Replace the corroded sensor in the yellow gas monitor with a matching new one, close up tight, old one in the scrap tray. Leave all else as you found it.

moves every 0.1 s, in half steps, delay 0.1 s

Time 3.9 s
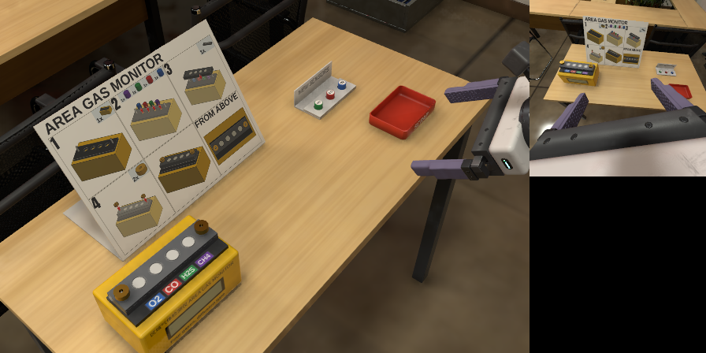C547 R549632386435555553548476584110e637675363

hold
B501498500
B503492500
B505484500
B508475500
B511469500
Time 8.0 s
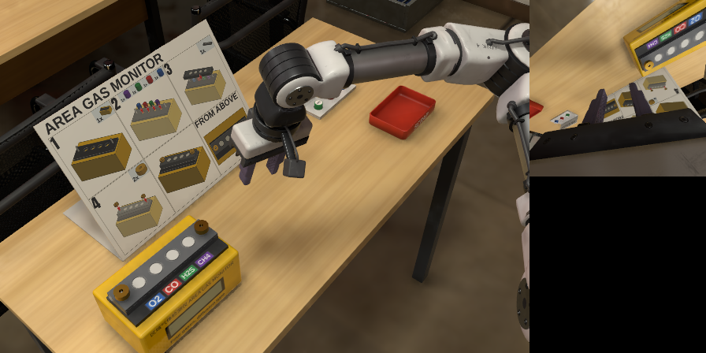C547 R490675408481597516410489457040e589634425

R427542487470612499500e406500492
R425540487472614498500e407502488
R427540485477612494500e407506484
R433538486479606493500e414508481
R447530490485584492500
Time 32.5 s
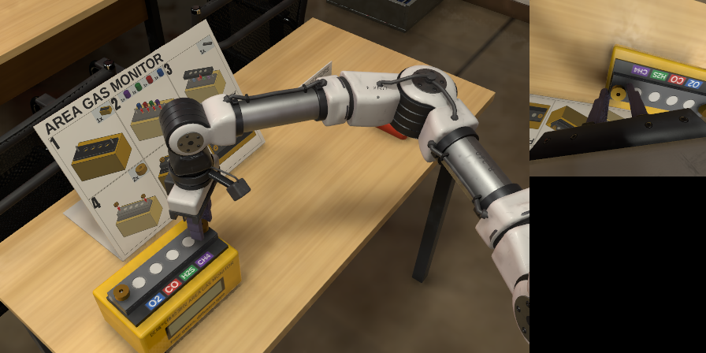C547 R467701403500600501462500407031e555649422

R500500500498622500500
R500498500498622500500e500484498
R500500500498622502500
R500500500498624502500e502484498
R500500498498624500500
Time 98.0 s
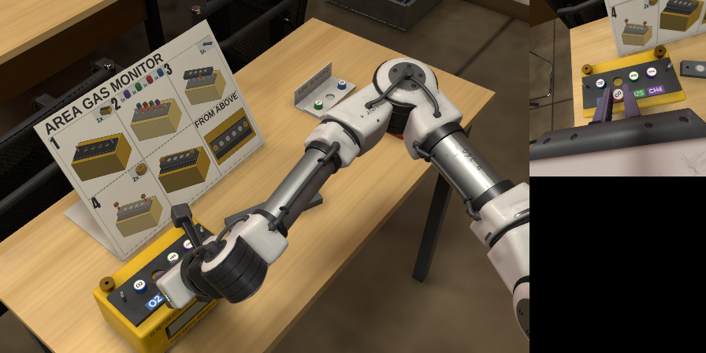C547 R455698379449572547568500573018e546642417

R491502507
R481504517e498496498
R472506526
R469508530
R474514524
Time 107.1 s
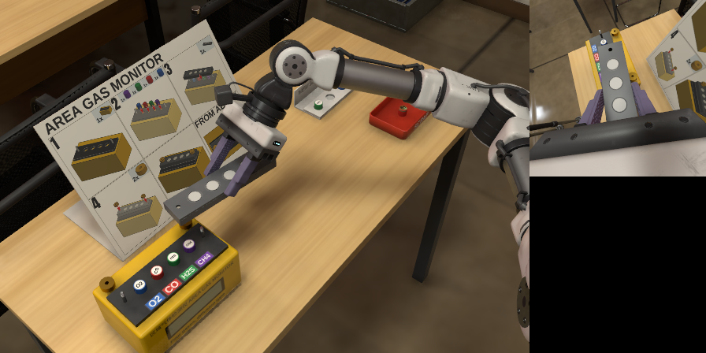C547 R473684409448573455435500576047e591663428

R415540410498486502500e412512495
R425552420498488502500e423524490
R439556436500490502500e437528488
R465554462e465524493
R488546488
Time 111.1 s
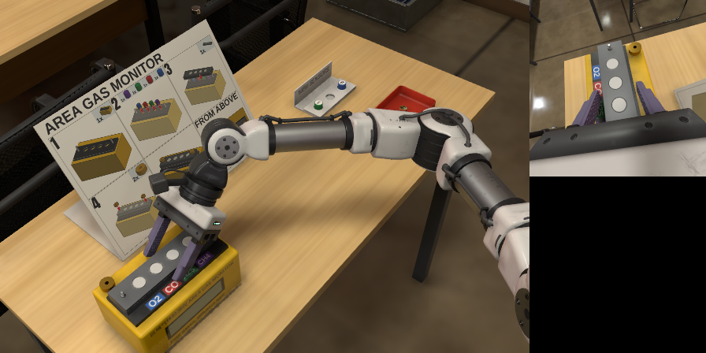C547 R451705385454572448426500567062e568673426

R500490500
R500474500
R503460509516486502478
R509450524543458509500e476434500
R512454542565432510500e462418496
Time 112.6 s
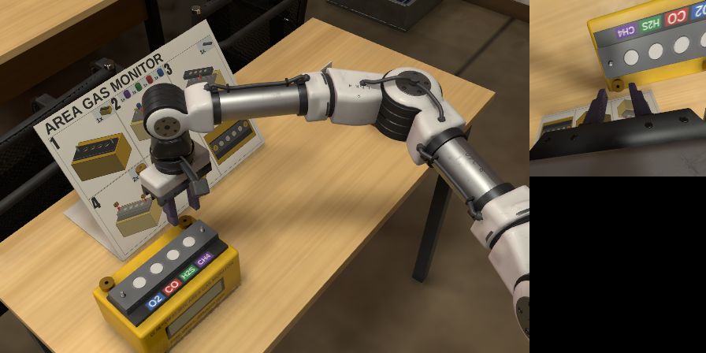C547 R459702411500600500432500426038e549648420

hold
R498508500500502500500
R498516500500504500500
R498522500
R498524500500502500500
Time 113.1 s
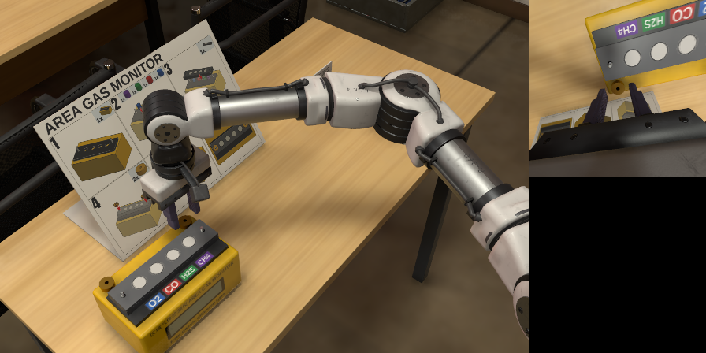C547 R458704411500600500431500427038e549649420

R500522500
R500518500
hold
hold
R500500500
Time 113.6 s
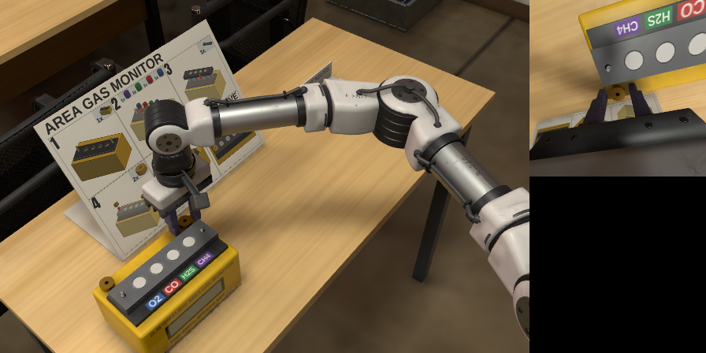C547 R458708411500600500431500428038e549652420

R500500500500500500474
hold
hold
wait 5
R500484500
R500466500500496500500
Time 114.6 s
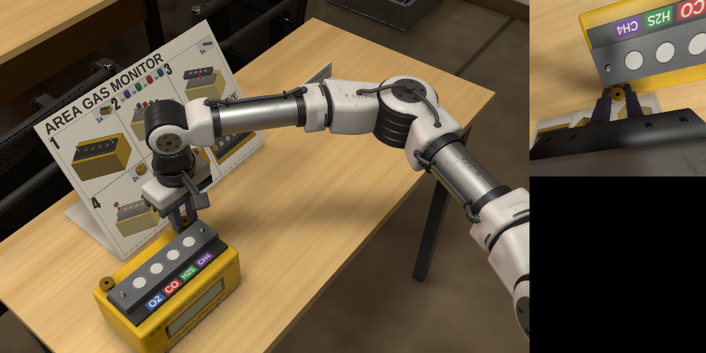C547 R458708411500600500431500428023e549652420

R502450498500476500500e501470496
R507448495500450498500
R509460493500420498500
R511480492500398500500e508496503
R513496492502386500500e511500506
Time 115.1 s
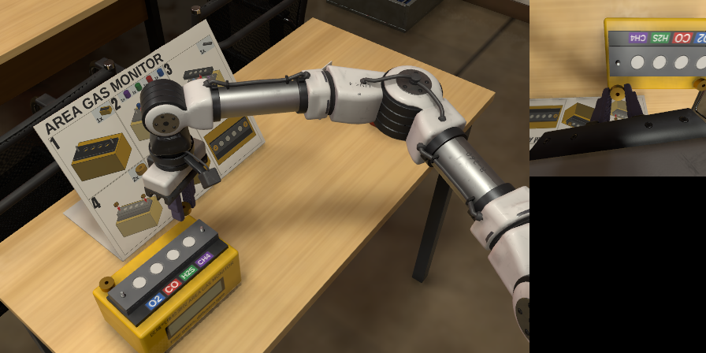C547 R459698410500600500459500409023e549647419

R513500492502384500500e511504506
R513500492500382498500e509510505
R511502492500382498500e509512505
R511502492502384500500e511512506
R513502492502384500500e513510506
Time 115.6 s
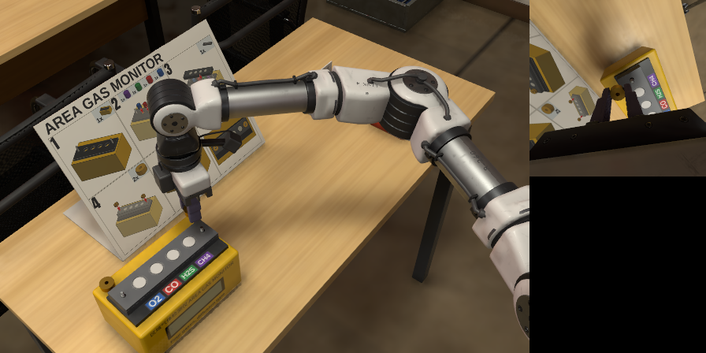C547 R463697408501600500558499419023e551649421

R513500492502384500500e510504503
R511500492500382500500e508504503
R512502490500382500500e508508503
R513500492502384500500e511510506
R513502492502384500500e511512506
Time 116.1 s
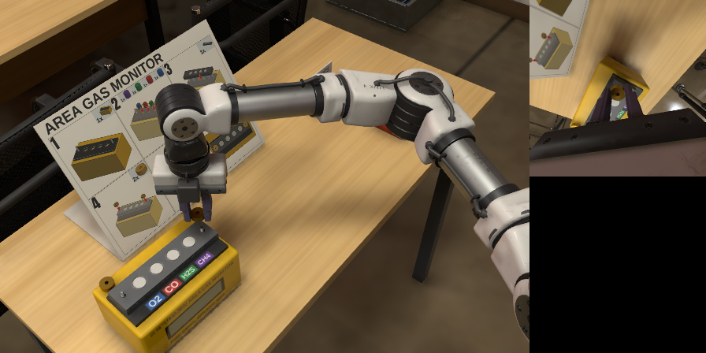C547 R466698406500600500599500511023e554651422

R513500492500382500500e508504503
R511502492500382500500e508506503
R511500492502386500500e508508503
R511498494502402500500e506506503
R509502493500422500500e508508503
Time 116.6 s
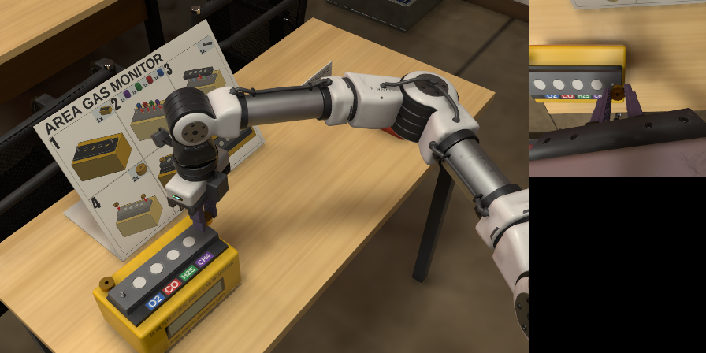C547 R469698403500600500540500591023e557653423

R505500497500454500500
hold
hold
hold
R490500500500494500500
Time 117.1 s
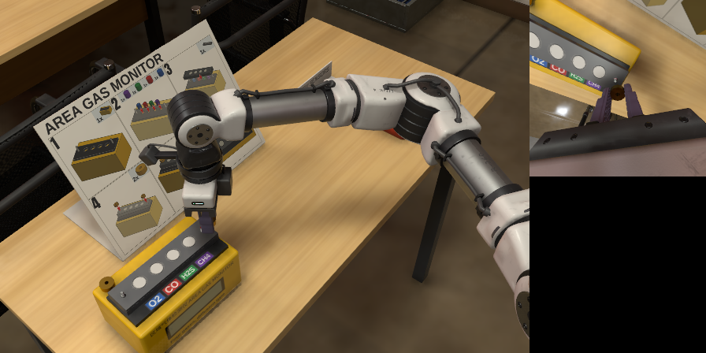C547 R471698403500600500504500600023e557654423

R482502499500490500500
R482506499500490500500
R488510498500494500500
R494510501500496500500
R498512500
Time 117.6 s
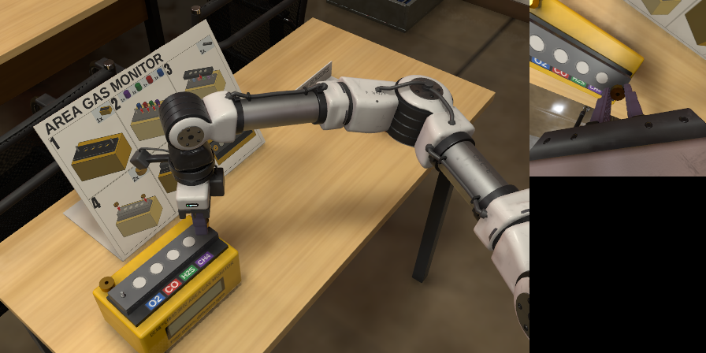C547 R467699403500600500498500600023e554654422

R500512500
R500510500
hold
R500504500
hold
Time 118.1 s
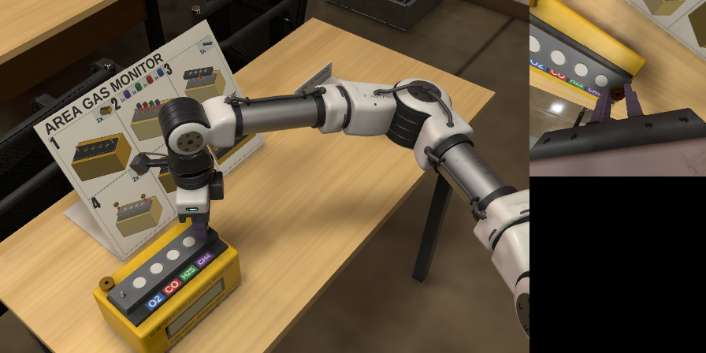C547 R467701403500600500497500600023e554655422

hold
R500504500500550500500e502496500
R500504500500600500500
R500504500498622500500e502496500
R500504500498624500500
R502504500498626500500e502494500
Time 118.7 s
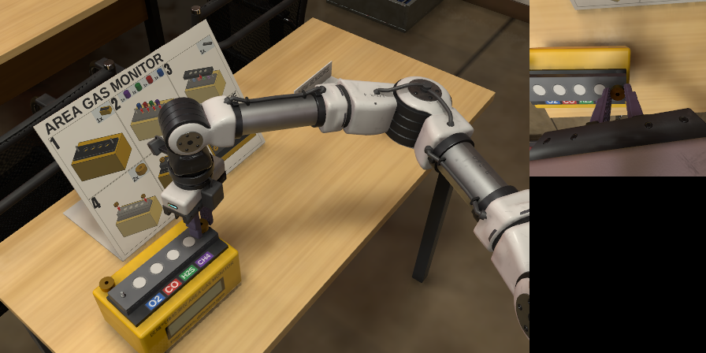C547 R467701403500600500560500580023e554655422

R502504500498626502500
R502504500498626502500e502494500
R502504500498626500500
R502504500498626500500
R502504500498626500500e502494500
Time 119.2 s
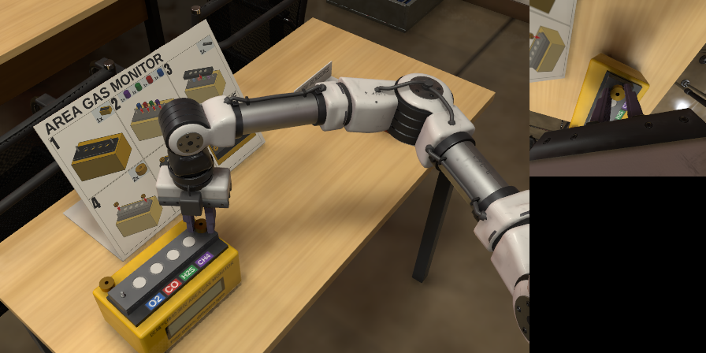C547 R467701403500600500598500481023e555653422

R502504500498624500500
R502504500498624500500e502490500
R502504500498626500500
R502504500498618500515
R502504500498576500508e502496500
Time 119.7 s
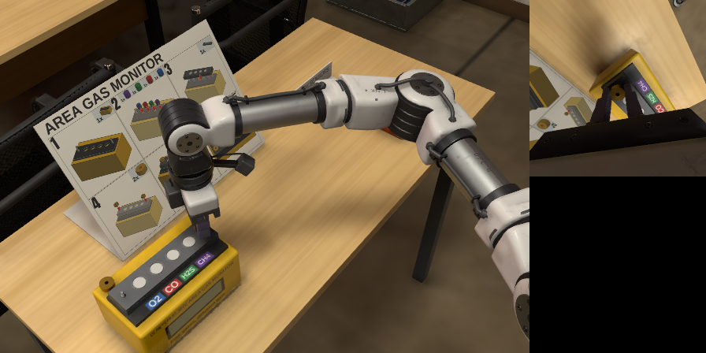C547 R467701403500600501527500404023e555651422

R502504498498530500500
hold
R502500500500494500500
R500500500500452500500
R500500500500406500500e500506500
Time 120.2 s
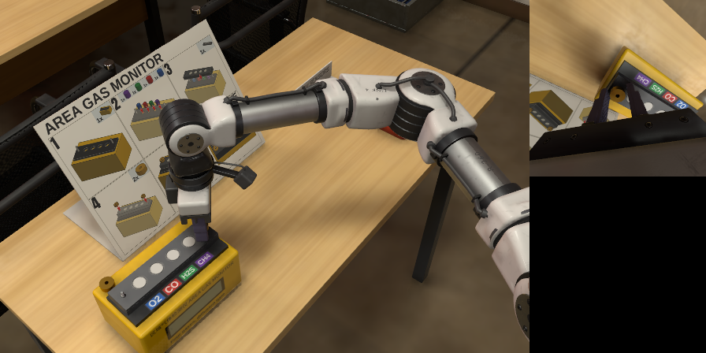C547 R467702403500600500509500400031e555651422

R500500500500380500500
R500498502502376500500e498504500
R500498500502376500500
R500498500502376500500e498502500
R500500500500376500500
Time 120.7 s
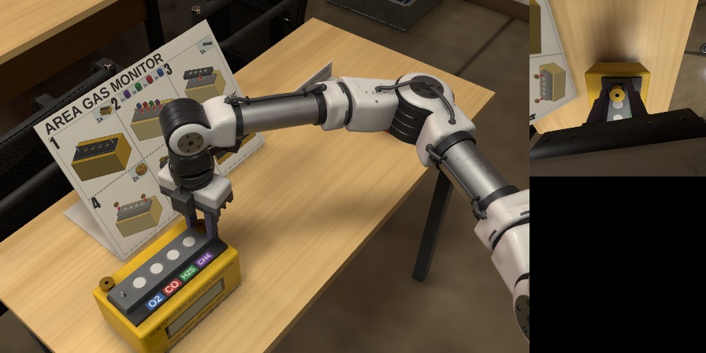C547 R467701403500600500592500460031e555653422

R500500500500376500500e498502500
R500500500502376500500
R500498500502376500500e498502500
R500500500502376500500
R500500500500376500500e500502500
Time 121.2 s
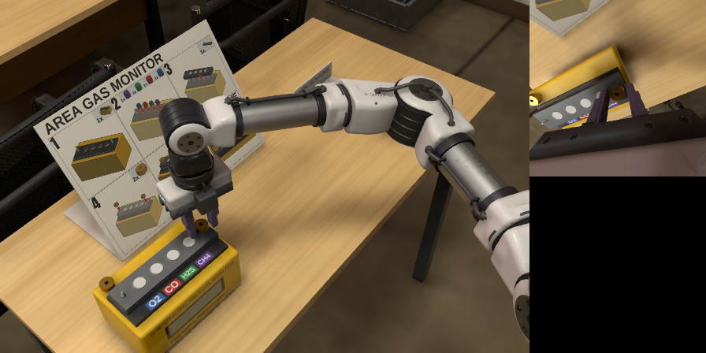C547 R467701403501600500576500565031e555654422

R500500500500376500500
R500498500502386500481e498500500
R500500500502426500500
R500500500500470500500
hold
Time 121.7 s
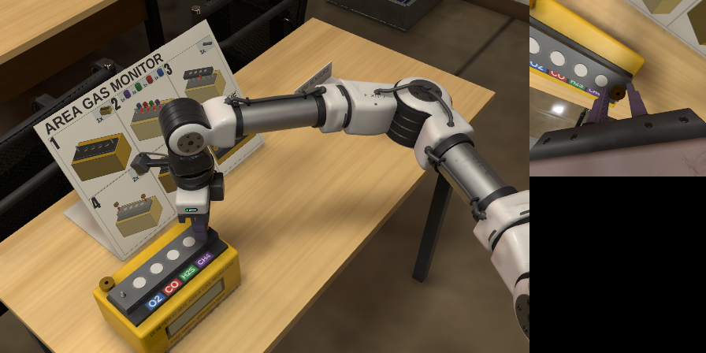C547 R467701403500600500498500600026e554655422

hold
hold
R500500500500510500500
R500500500500550500500
R500500500498594500500e500496500
R500500500498618500500
